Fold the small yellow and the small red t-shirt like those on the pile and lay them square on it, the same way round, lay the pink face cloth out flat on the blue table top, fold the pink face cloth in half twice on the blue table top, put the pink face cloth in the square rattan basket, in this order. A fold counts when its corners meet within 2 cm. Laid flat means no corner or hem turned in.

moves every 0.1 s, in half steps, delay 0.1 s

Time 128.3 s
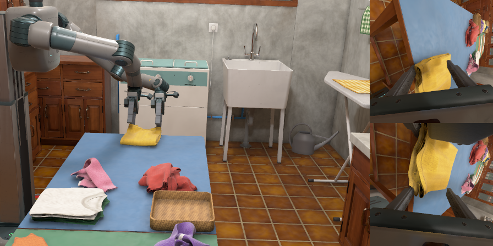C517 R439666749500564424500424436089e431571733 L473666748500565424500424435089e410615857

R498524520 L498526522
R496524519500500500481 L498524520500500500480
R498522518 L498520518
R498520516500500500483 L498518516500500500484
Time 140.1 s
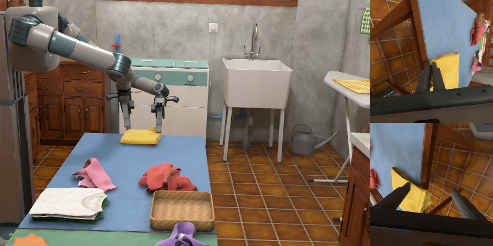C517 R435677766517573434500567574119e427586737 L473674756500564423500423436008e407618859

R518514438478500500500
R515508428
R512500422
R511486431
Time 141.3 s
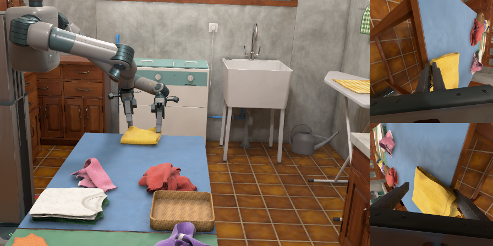C517 R440666747518564425500576565128e432574728 L473674756500564423500423436008e407618860

R498490498
hold
hold
hold
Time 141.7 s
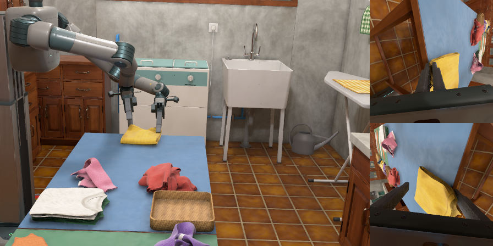C517 R440664747517564425500576565128e432572728 L473674756500564423500423436008e407618860

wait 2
R499504506
R499508512500500500476
R498516518
R498522520500500500464
R498526522
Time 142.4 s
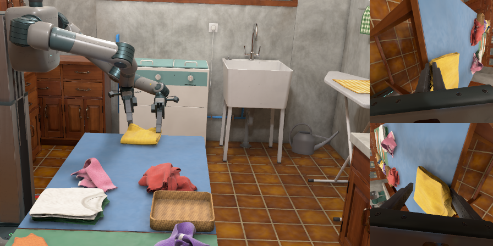C517 R440665748517564425500576564104e432573730 L473674756500564423500423436008e407618860

R498526522500500500478
R498524520
R498524518500500500480
R498522518
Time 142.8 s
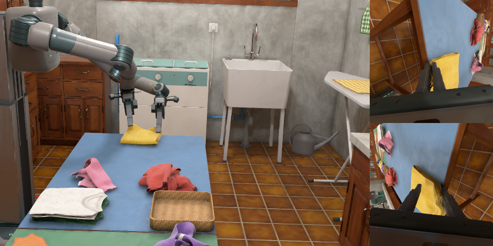C517 R440669752517563424500577564058e430577734 L473674756500564423500423436008e407618860

R500520516500500498484
R499516514
R499514512
hold
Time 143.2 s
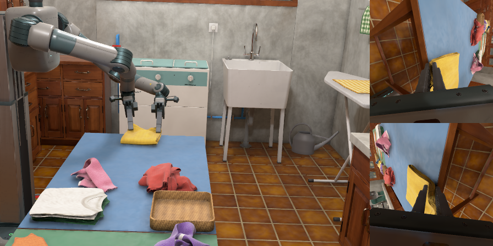C517 R440673755517563424500577564022e429580737 L473674756500564423500423436008e407618860

hold
hold
R498500498502500500490
R498500498502500500490
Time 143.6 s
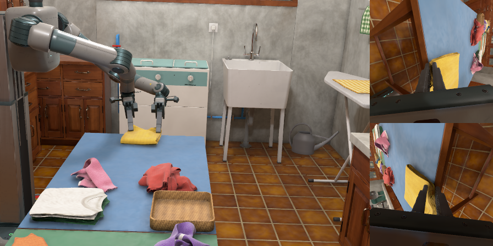C517 R440674756517563424500577564022e428581739 L473674756500564423500423436008e407618860

R498500500500500500490
R498500500500500500494
R498500500500500500494
hold
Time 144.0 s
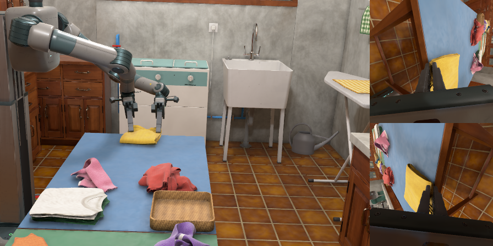C517 R440674756517563424500577564008e428581739 L473674756500564423500423436008e407618860

hold
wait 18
R497496494504500502500 L496498498504500500500
R497486490508500501500 L495488494508500499500
R498470484516500500500 L497470488516500500500
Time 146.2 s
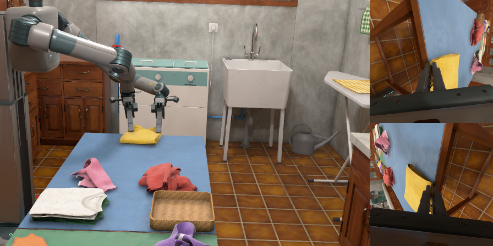C517 R440674756517563424500577564008e428581739 L473674756500564423500423436008e407618860

R496452480524500500500 L496452482524500500500
R495434474530500499500 L496432476530500499500
R493420471534500501500 L493418473536500500500
R493412471538500500500 L493412471538500500500
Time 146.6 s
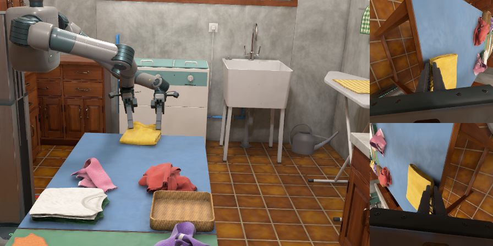C517 R440668754518571431500570572007e432573729 L473668754500572430500430428007e412612860

R495410468538500500500 L493410471540500500500
R493410471538500500500 L493410473540498500500
R491410471538498502500 L491410473540496500500
R489410473538496502500 L490410479540494500500
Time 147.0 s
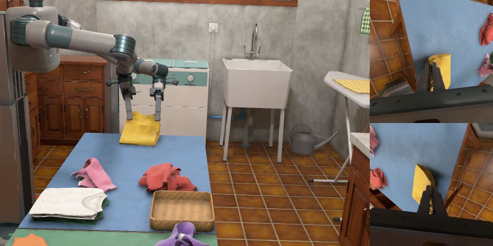C517 R439654749518583448500553585007e435560709 L472654749500584446500446416007e422599854

R485412475538494502500 L486412483540492500500
R483414476538490502500 L483412490538490502500
R482414478538488502500e463440367 L481412494538488502500
R480414478536486502500 L480412498538486502500e529418425
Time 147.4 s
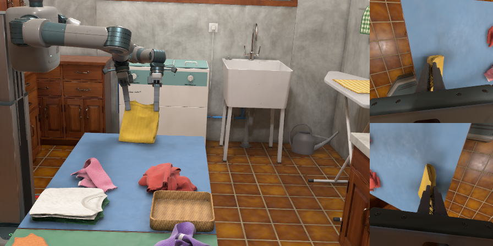C517 R437641745519593467496534594007e432550688 L471641746502594465504465406007e429585844

R478414480537486504500 L478414498539484504500
R478420482537484504500 L476420502539482504500
R480422484535480505500 L475422507537480504500
R477436486531476505500e437478392 L471434513533476505500
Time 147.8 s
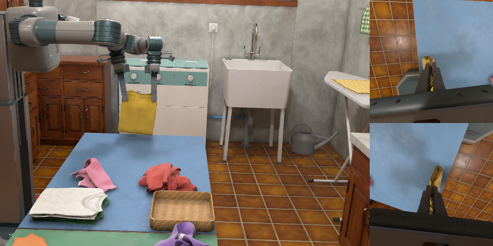C517 R434628741519597488488515598007e425542667 L468628745502599485512485402007e433572833

R475448490527470505500e441484409 L466448524527472505500e507442465
R473464495521464506500 L461464534521464506500e507444489
R474476499517458506500 L458476544517460504500e507450509
R472486499513456507500 L455486551515454507500e505456526
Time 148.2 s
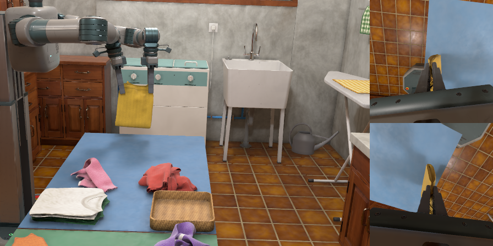C517 R431619739517598506473499596007e415539652 L463619748500600501526501404007e435562827

R474490501513454505500 L451490551513454507500e503464532
R474492501513452505500 L449490549511452507500e503464532
R476492502513452507500 L447492550511452507500e503466530
R476492502511452507500 L445490550511452509500e501474532
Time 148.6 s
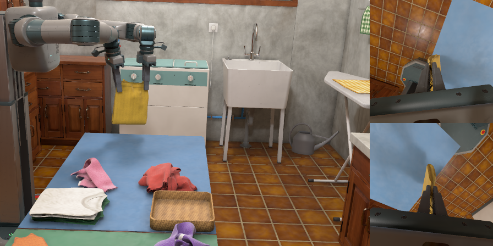C517 R427617739511598516451491587007e410540645 L456617755496600507549508413007e435555832

R479492506511452509500 L443492548511452509500e499486534
R481492506509452509500 L443492548509452509500e500480536
R481494508509452509500 L440494546509452509500e500474538
R483492510507452509500e500506496 L440492544507452511500e498476540
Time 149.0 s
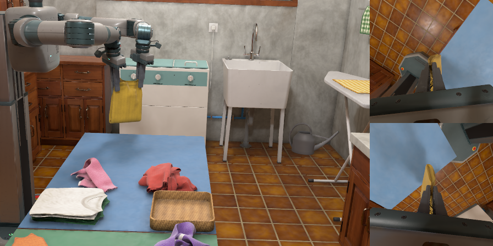C517 R424616739502597523431484570007e406541641 L448616762490599511569515429007e435551838

R485492510507452509500e507510507 L438490542507452511500
R485492512507452509500 L438492540507452511500
R485492514507452509500 L438492540507452511500
R485492516505452512500 L438492538505450512500
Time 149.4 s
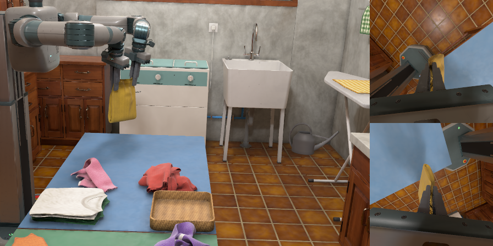C517 R422615740490596526416478550007e407542641 L438615769482598511584521450007e435548845

R486492518503450512500 L435492537503450514500
R488492519503450512500 L435492535503452514500
R490492519503452512500 L435492533503454514500
R490492519503458510500 L440494526503458512500e489460547
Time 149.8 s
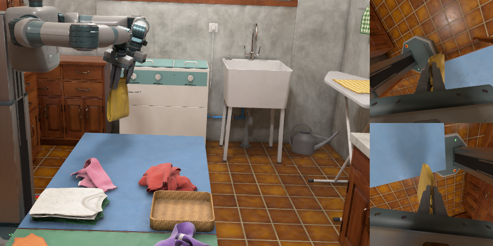C517 R420614742478594524407472525007e410544645 L429614774474596507593528475007e434549854

R489494515501464510500 L450494521501464510500e485402536
R491494513501474506500 L463494516501474508500e486382518
R493496509500482504500 L475494511501480506500e487402507
L485496508e490442505
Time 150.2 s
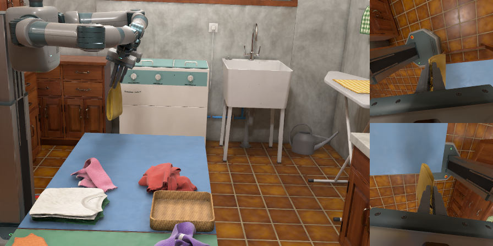C517 R419614745468593520406467506007e415545651 L421614778467594503594533494007e432538860

L492496505
hold
hold
R498498502
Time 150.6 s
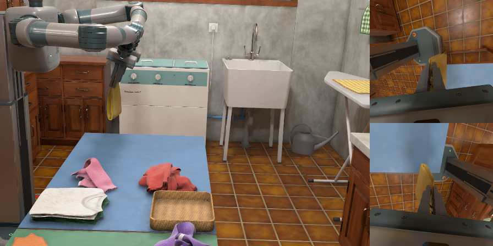C517 R419613745467592518406466502007e416545652 L419613779466594501594534499007e431531860

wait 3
R498498504
L498500504
hold
hold
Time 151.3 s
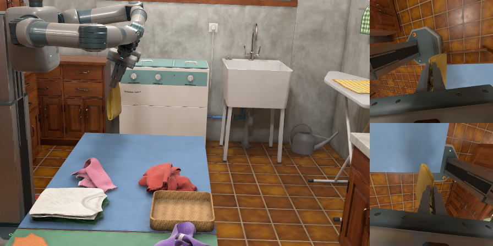C517 R419613745467592518406466502007e416545652 L419613779466594501594534499007e430530860

R496498502 L496498502
hold
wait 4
B500499500
B500495500
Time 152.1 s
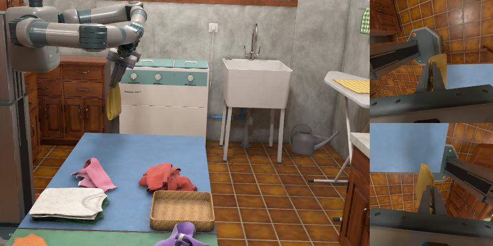C517 R419613746467592518406466502007e416545652 L419613779466594501594534499007e430530860

B500489500
B500483500
B500477500
B500472500
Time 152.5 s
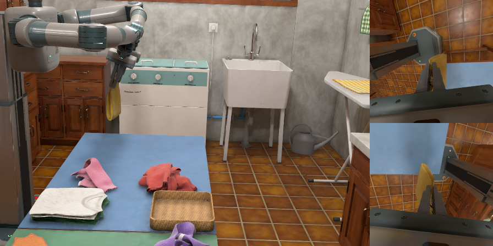C517 R419613742467593518406466502007e416545648 L419613776466594501594534498007e430530856

B500467500
B500462499
B500457499
B500452499
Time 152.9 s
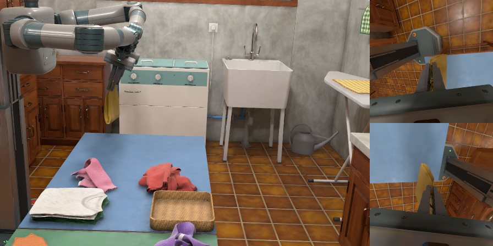C517 R419613728467593518406466502007e416545634 L419613761466594501594534498007e430530842

B500448499
B500444499
B500441500
B500437500
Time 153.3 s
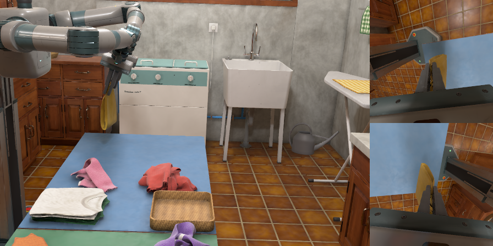C517 R418613705467593518406466502007e416545611 L419613738466594501594534498007e431530819

R498498500 B500434499
B500432499
B500430499
B500428499
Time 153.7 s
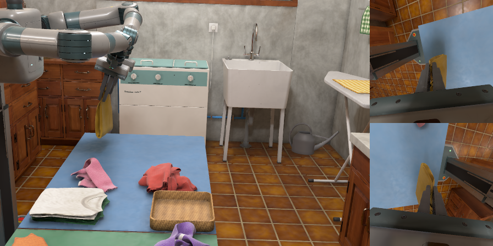C517 R418613676467593518406466502007e415545583 L419613710466594501594534498007e431530791

B500427499
B500427499
B500426499
B500426499
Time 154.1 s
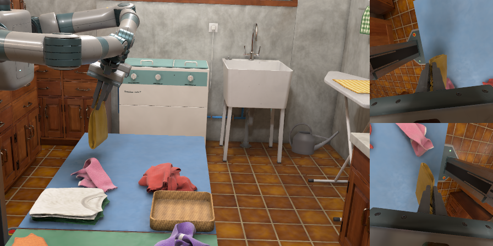C517 R418613644467592519406466503007e415545551 L419613678466594501594534498007e431530759

B500427499
B500429499
B500430499
B499432499
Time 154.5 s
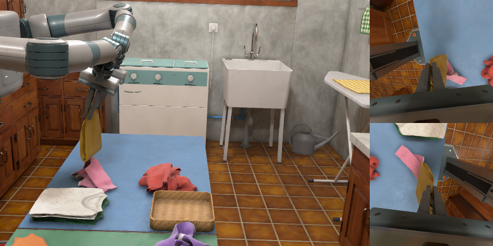C517 R418613612467592519406466503007e414545519 L419613645466594502594534498007e431530727

B499434499
B500437499
B500440499
B500444499
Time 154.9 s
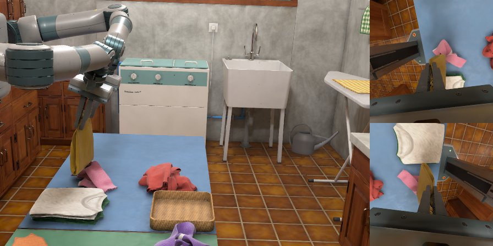C517 R417613583467592519406466503007e413545490 L418613616466594502594534497007e431530697

B500448500
B500453500
B500457499
B500462499
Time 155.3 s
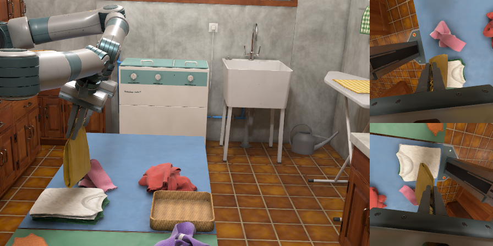C517 R417613560467592519406466503007e413545467 L418613593466594502594534497007e430530675

B500467500
B500472500
B500477500
B500483500
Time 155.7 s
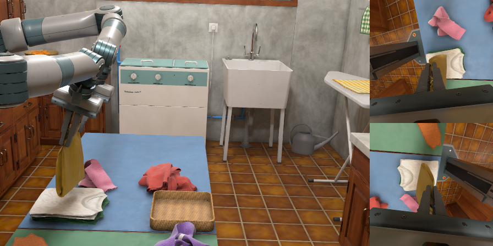C517 R416613545467592519406466503007e412545452 L418613578466594502594534497007e430530660

B500489499
hold
hold
hold
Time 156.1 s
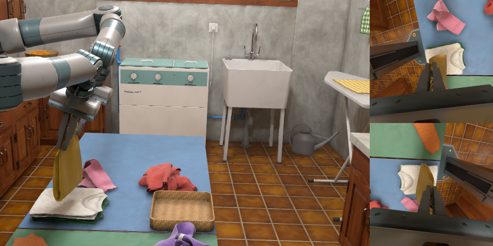C517 R416613539467592519406466504007e412545446 L417613573466594502594534497007e430530654

hold
R498498498500498500500
hold
hold
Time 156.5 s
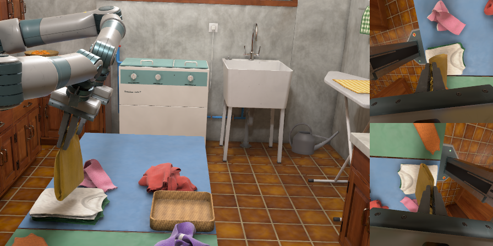C517 R416613540467593519406466503007e412545446 L417613573466594502594534497007e430530654

hold
hold
hold
hold
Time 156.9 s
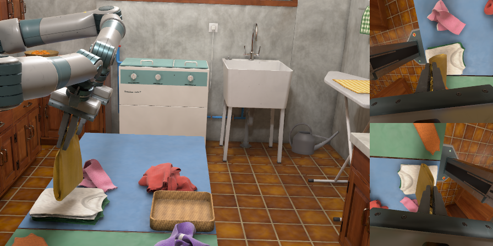C517 R416613540467592519406466503007e412545447 L417613573466594502594534497007e430530654

hold
R492502501 L492500501
R484506502500500502500 L484504502500500502500e500496498
R470516503500500504500 L468510503500500504500e498482496
R456524504501500506500 L454516505501500506500e497472490
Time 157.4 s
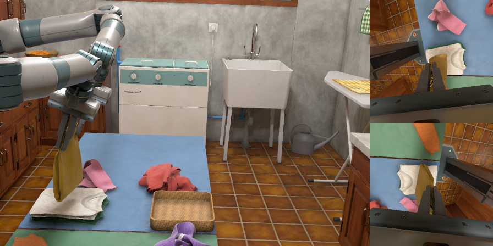C517 R415614540467592519406465503007e412546446 L416614573465594502594535497007e430530654

R442532506501500506500 L440522506501500506500e497466486
R432538507501500508500 L430526507501498508500e496462478
R424542506499498510500 L424528508499498508500e494456477
R424542506499498510500 L424528508499498510500e495462474
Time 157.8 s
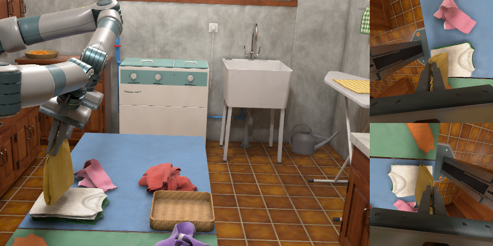C517 R407619540463591519408462503007e412549446 L407618574462592502592538497007e430525652

R432536505 L432526507e495468474
R442530506501500508500 L442522506499500508500e498478476
R456522504 L456516504e498484482
R470516503 L470510505500500504500
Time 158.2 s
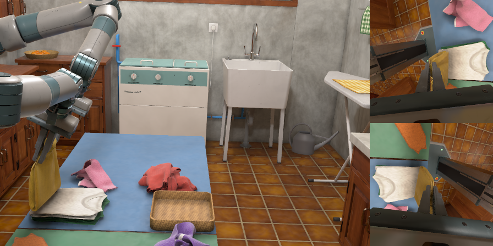C517 R397625541459589518409458503007e411553446 L397622575458591501591542497007e429519648

R482508504 L482504504
R490502503500500502500
hold
hold
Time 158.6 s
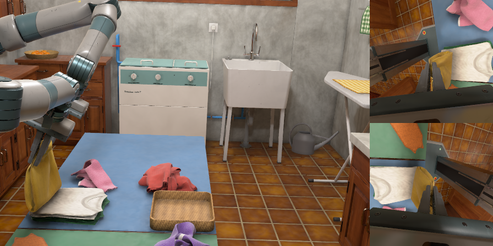C517 R394627541458589519410457503007e411555445 L395623575457590502590543497007e429517646

hold
R496500502 L492498503500500502500
R494502505500500502500 L486500503500500504500
R489504507501500506500 L477502506501500506500
R485508510501500510500 L467506509499500508500
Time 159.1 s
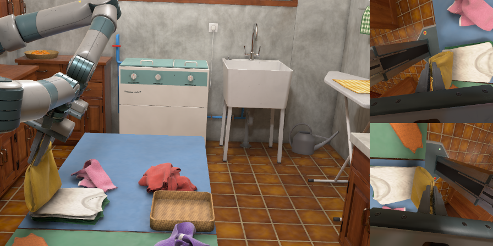C517 R394627541458589519410456503007e411556446 L394623575456590502590544497007e429518646

R483512512499500512500 L461510512499498510500
R483518512499500512500 L459514512499498512500
R487522509 L469520509
R490524505 L481524506501500506500
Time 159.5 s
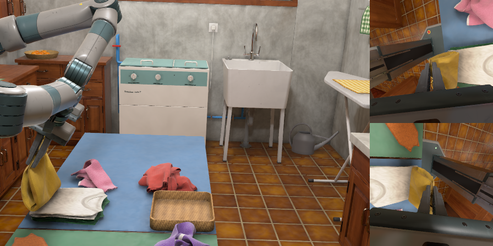C517 R391629543452586519413451503007e412558447 L388625576451587501587549497007e429520647

R494520503 L490522503
R498514500 L498516502
R502508502 L504510502
R508506501 L510506501
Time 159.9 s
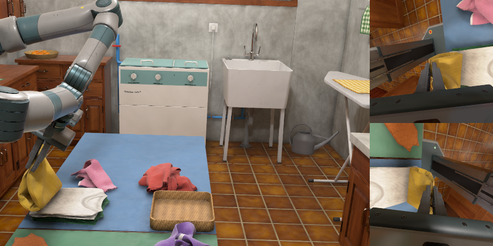C517 R391633543451585519414450503007e412561448 L387628577450587502587550497007e430524646

R516504502500498502500 L522504502500500502500
R526506501500500504500 L534506501500500504500
R538508500501500506500 L546506501501500506500
R544510500501500508500 L554508501
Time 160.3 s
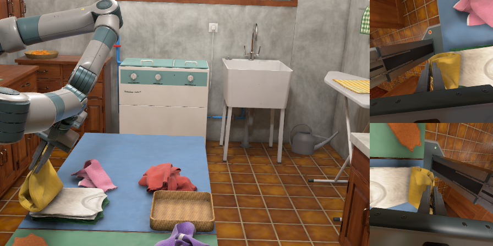C517 R394634543450585519414449503007e413562448 L391629577449586502586551497007e431525647

R548512501501500508500 L558510500501500506500
R548516501501500506500 L560514502501500506500
R546520501501500506500e512508521 L559518502501500506500
R544524500501500506500e512510523 L559522502501500506500
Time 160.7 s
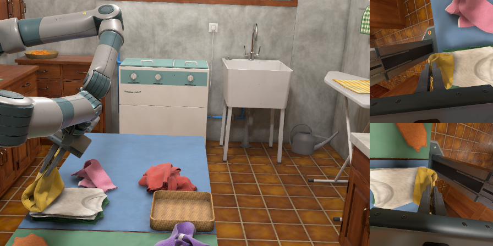C517 R402636543447582519416445503007e413564450 L400631577446584502584554497007e431530648

R544526500e513514525 L554528501501500506500
R542528500499500506500 L554532501501500506500
R542530500 L552536501501500506500
R540532500501500506500 L550536501
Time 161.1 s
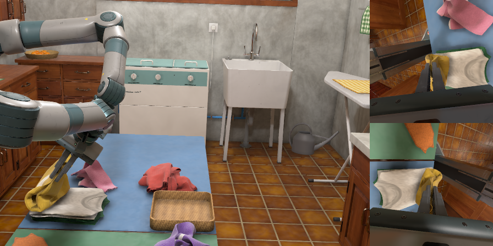C517 R409640543444581519418443503007e415566453 L409636577443582502582557497007e433536647

R538534500 L548540501498500504500
R536536500501500506500 L544542502501498506500
R534540501 L542546500501498506500
R534540501499500506500 L540548500501500506500
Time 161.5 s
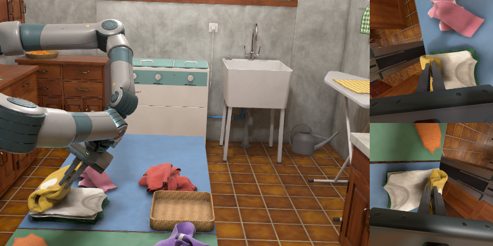C517 R415646543442579520420440503007e416570457 L417642577440580502580560497007e434543645

R530542501 L538550500501500506500
R528544499501500506500 L534552501501500506500
R526546499 L532554501
R522548500501498506500 L528556499500500504500
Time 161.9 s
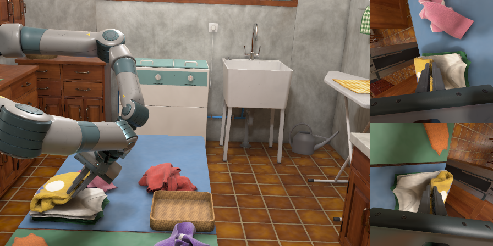C517 R421653543439577520422437503007e418574461 L424650576437578502578563498007e434551641

R520548500 L526558499500500504500
R518548500499500506500 L522558500499500506500
R514544501 L518554500499500506500
R512536501501500506500 L514546501501500506500
